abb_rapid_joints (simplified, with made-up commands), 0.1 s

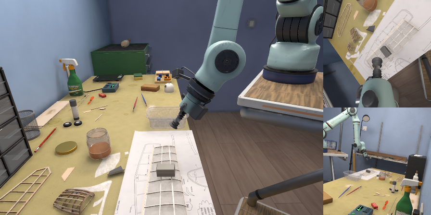R joints -70 40 -2 130 -139 26 33, 468 432 155, 46 33 -82, -1 -93 -38, 40. Camera 236 812 398, 53 -75 -39, -83 -56 -3
MoveAbsJ [-70.2,40.4,-2.3,130.4,-139.4,26.5,33.0], v10, fine, tool0;
g_MoveTo 40.0;

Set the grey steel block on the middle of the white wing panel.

MoveAbsJ [-70.8,38.3,-1.8,134.1,-140.9,33.5,35.3], v150, fine, tool0;
